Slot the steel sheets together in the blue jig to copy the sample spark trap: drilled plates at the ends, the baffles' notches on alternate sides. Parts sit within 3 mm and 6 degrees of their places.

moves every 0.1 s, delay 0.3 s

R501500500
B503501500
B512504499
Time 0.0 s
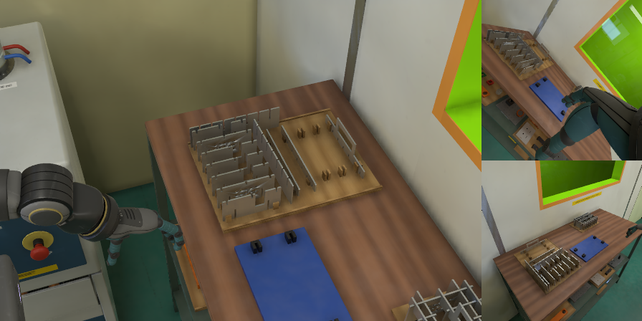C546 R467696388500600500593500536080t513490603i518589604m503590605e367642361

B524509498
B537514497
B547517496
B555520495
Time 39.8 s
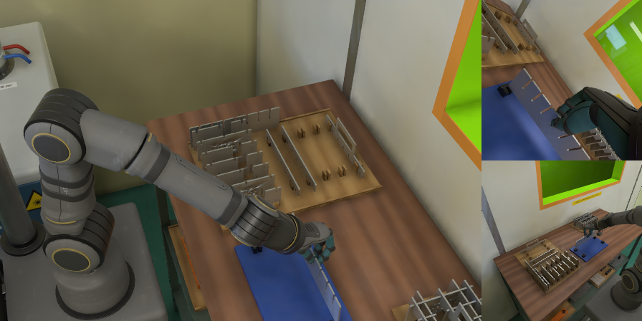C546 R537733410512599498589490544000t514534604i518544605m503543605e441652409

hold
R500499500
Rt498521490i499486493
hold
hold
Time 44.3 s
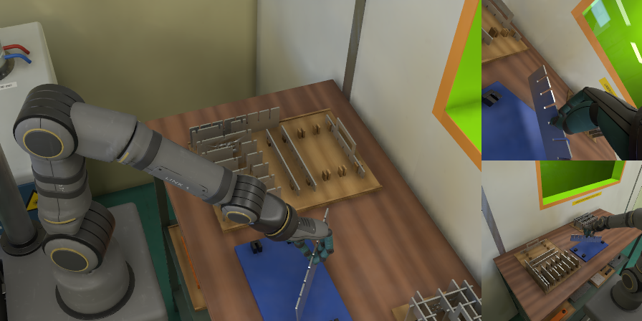C546 R536733411513599491598489516000t517535604i517545605m503540603e437652411

R501496499t499516494i495495498m501494497
R500494499t500514495
R500494500m501495497
R500494500m500496498
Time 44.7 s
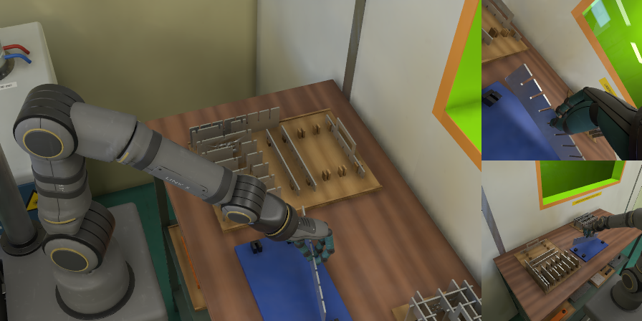C546 R536733411513599491598489516000t515533605i518544605m503543605e437652411

Rt500511495
hold
R500498500t500511496
hold
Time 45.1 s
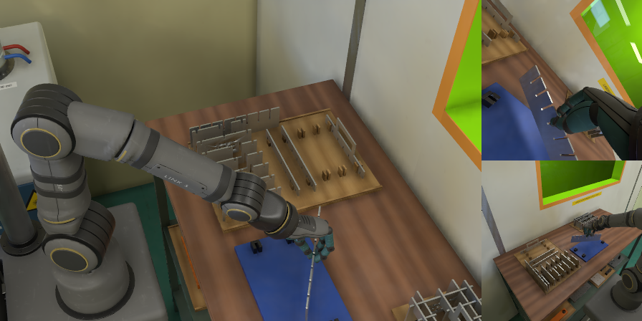C546 R536731410513599491598489516000t516534605i518546606m504542605e436652411

hold
hold
R501499500500499501500
R501499500500498501500
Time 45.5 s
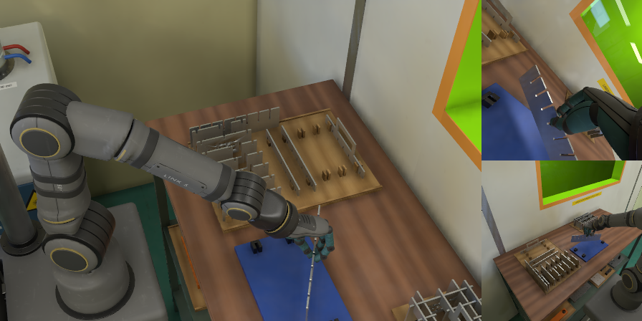C546 R536731411513599491598489516000t516534605i518546606m503542605e436652411

R501499499500495501500
R501499499500493501500
R501499499499491501500
R501499499499489501500
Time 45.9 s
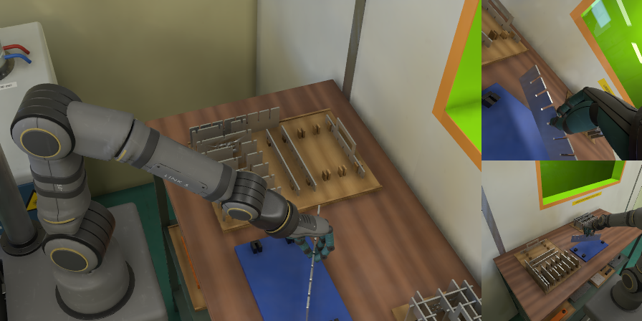C546 R536731411512599491598490517000t516534605i518546606m503542605e436652411

R501500499499487500500
R501500499499486500500i499492497
R501500499498485501500
R501499499498485501500
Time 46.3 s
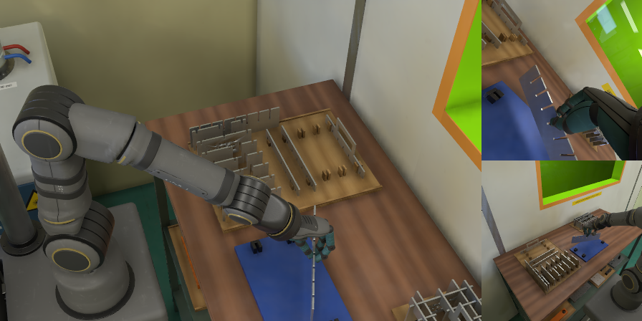C546 R537731410512599492596491526000t516534605i518546606m503542605e437652411

R501499499498485501500
R500499499498485501500
R500500499498485501500
R500500499498486500500
